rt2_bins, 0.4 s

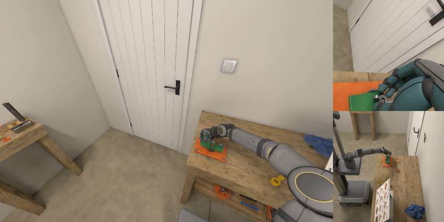R 551 151 59, 0 0 -100, 74 67 0, 16, tips 13 25 104, 20 52 105, 5 54 105. Base. Camera 20 193 644, 74 31 -60, 39 -92 0

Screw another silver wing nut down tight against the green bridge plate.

0 128 128 127 128 128 128 255 129 137 125 127 122 126 127 123 126 128 128 128
